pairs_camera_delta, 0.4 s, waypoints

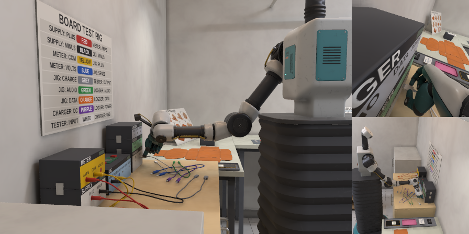R -143 182 1336, -39 91 10, 7 -8 99, 4, tips 17 33 107, 18 59 109, 7 45 63, -10 43 56, -22 42 51. Base. Camera 1198, -1 -100 -8

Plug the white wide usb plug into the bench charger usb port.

position x=-3 y=+2 z=+1 rotation rx=+0.5 ry=-0.7 rz=+6.9 grip=-4 thumb thumb_x=+3 thumb_y=+20 thumb_z=-12 index index_x=+4 index_y=-20 index_z=-14 middle middle_x=+0 middle_y=+0 middle_z=+0 ring ring_x=+0 ring_y=+0 ring_z=+1 little little_x=+0 little_y=+0 little_z=+0 | base forward=+0 left=+0 turn_left=+0.0
